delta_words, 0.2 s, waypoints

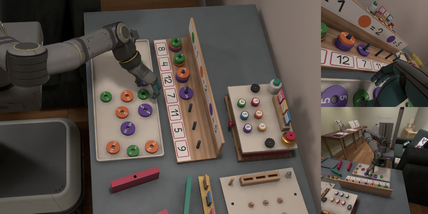R 28 1182 764, 0 100 0, 81 0 -59, 43, tips 13 11 105, 18 67 105, 3 67 105. Base. Camera 1226, 5 86 51, 100 -6 0

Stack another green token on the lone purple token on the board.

R left 9 down 5 tipaway 0t500500500i500499500m500500500 B500500500
